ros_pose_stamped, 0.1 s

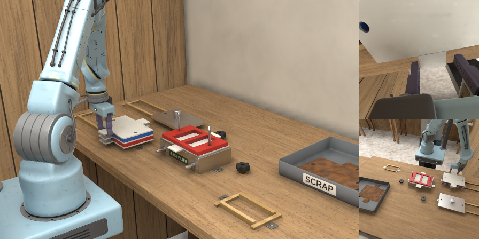R 355 349 62, 1 0 -100, 0 -100 0, 56. Base. Camera -273 -1059 634, 52 78 -35, 82 -57 -5
pose: {position: {x: 0.3548, y: 0.3494, z: 0.0617}, orientation: {x: -1.000, y: 0.001, z: -0.004, w: 0.002}}
gripper: {position: 0.0563}
base: {forward: 0.0000, left: 0.0000, turn_left: 0.000}

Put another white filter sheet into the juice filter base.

pose: {position: {x: 0.3545, y: 0.3477, z: 0.0510}, orientation: {x: -1.000, y: 0.001, z: -0.004, w: 0.002}}
